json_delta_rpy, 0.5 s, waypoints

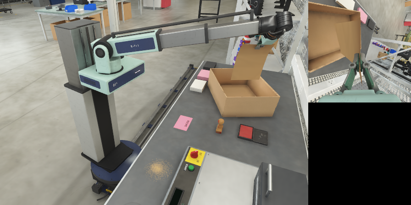R 757 455 1186, -41 58 -71, -40 58 71, 1. Base. Camera 922 -802 1558, -47 69 -55, 83 56 -1

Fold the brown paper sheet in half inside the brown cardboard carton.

{"arm": {"position": {"x": 27.6, "y": -48.2, "z": -101.5}, "rotation": {"roll": -4.8, "pitch": -3.3, "yaw": -0.4}, "grip": 0.00}, "base": {"forward": -0.1, "left": 0.1, "turn_left": 0.0}}
